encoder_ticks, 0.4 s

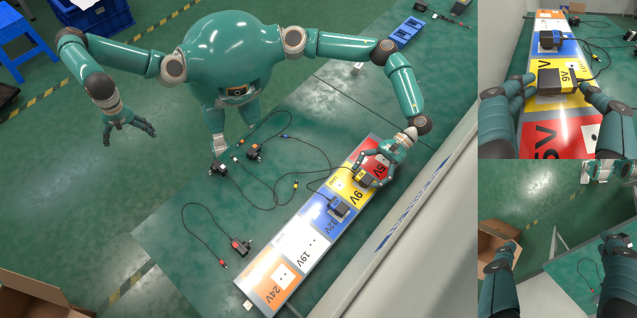R joints 84 133 -33 117 -52 98 113, 336 -419 1001, 0 0 -100, 0 100 0, 126, tips 0 -75 146, 12 74 147, -12 74 147. L joints 96 87 -72 73 -19 60 -173, 639 303 879, 31 -82 -48, -93 -37 2, 67, tips 0 43 146, 12 -41 146, -12 -41 146. Torso joints 320. Base. Camera 995 -216 1841, -49 12 -86, 28 96 -3
3008,3557,1669,3377,1455,3160,3333,126,0,-75,146,12,74,147,-12,74,147,3141,3042,1231,2878,1828,2726,84,67,0,43,146,12,-41,146,-12,-41,146,320,0,0,2048

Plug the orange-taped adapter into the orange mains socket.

3009,3558,1668,3377,1456,3160,3333,126,0,-75,146,12,74,147,-12,74,147,3146,3062,1238,2878,1828,2748,91,74,0,47,146,12,-45,146,-12,-45,146,320,0,0,2048
